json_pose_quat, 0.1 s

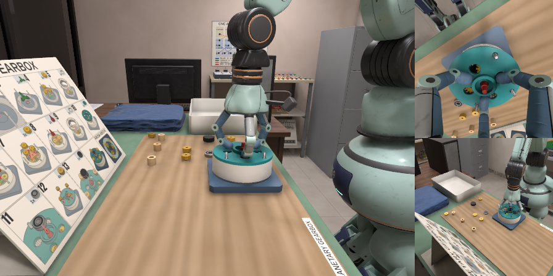R 313 156 72, 1 1 -100, 72 70 1, 47, tips 0 -31 133, 27 16 134, -27 16 133. Base. Camera 286 726 288, 18 -93 -31, -98 -19 1
{"arm": {"position": [0.313, 0.156, 0.072], "rotation": [0.002, 0.390, 0.921, 0.007], "gripper": 0.047, "thumb": [0.000, -0.031, 0.133], "index": [0.027, 0.016, 0.134], "middle": [-0.027, 0.016, 0.133]}, "base": [0.000, 0.000, 0.000]}

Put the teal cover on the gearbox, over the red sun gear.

{"arm": {"position": [0.313, 0.156, 0.074], "gripper": 0.049, "thumb": [0.000, -0.033, 0.133], "index": [0.028, 0.016, 0.133], "middle": [-0.029, 0.016, 0.134]}}
